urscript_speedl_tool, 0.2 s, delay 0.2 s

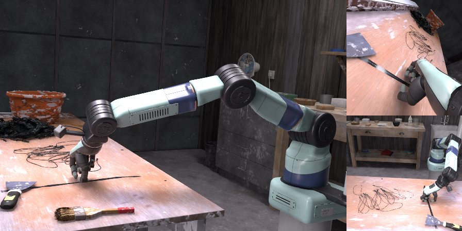R -252 383 1173, 0 100 0, -53 0 85, 13, tips 17 27 106, 18 67 108, 6 44 75, -10 40 66, -22 39 60. Camera 387, 1 14 99, 100 -7 0

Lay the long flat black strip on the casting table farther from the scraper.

speedl(in_tool([0.001, 0.000, 0.018, 0.00, 0.00, 0.00]), a=5)
rq_move(221)
set_thumb([0.000, 0.000, 0.000])
set_index([0.000, 0.000, 0.000])
set_middle([0.000, 0.000, 0.000])
set_ring([0.000, 0.000, 0.000])
set_little([0.000, 0.000, 0.000])
